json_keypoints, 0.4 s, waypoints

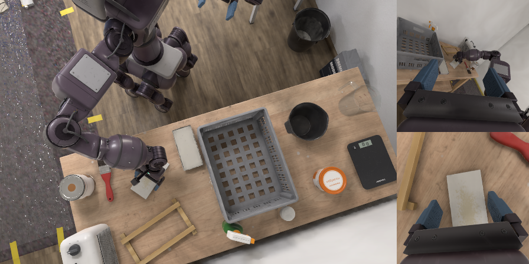R 459 -638 932, -6 -63 -77, -100 9 0, 94. L 446 -13 1318, 27 -96 -7, -87 -27 41, 94. Camera 633 -509 2096, -6 14 -99, 89 46 1
{"right": {"points": [466.3, -562.1, 1025.2, 516.2, -643.1, 932.5, 402.7, -632.7, 932.4]}, "left": {"points": [414.2, 101.9, 1326.4, 396.6, -28.9, 1341.6, 495.6, 1.9, 1294.3]}}

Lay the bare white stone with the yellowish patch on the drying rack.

{"right": {"points": [462.1, -558.8, 1016.1, 511.7, -639.2, 922.7, 398.3, -627.9, 922.2]}, "left": {"points": [414.3, 102.0, 1326.2, 396.6, -28.8, 1341.5, 495.7, 2.0, 1294.2]}}
